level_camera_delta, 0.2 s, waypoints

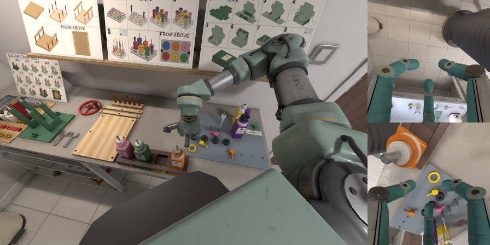R 22 520 341, 1 100 3, 13 -3 99, 52, tips 0 -34 147, 29 17 147, -29 17 147. L -488 106 -38, 0 100 0, 88 0 47, 40, tips 0 28 146, 24 -14 146, -24 -14 146. Head -25 50. Camera 691, 0 77 64, 100 0 0

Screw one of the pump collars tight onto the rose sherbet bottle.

R515548543500499500501t500501500i499500500m500499500 L500500500500500500501t500500500i500500500m500500500 E503500
